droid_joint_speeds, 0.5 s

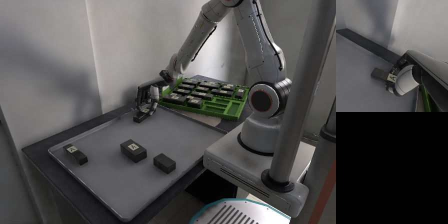R joints 7 24 119 72 33 -93, 622 74 34, -8 33 -94, 97 23 0, 17, tips 22 39 176, 23 94 177, 9 62 99, -14 57 89, -30 56 80. Torso joints 427. Camera -193 732 573, 62 -63 -46, -71 -70 0

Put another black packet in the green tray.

[0.07, -0.16, 0.03, -0.29, 0.10, 0.20, 0.98, 0.000, 0.000, 0.000, 0.000, 0.000, 0.000, 0.000, 0.000, -0.013, 0.000, 0.003, -0.012, -0.001, 0.003, -0.007, 0.000]
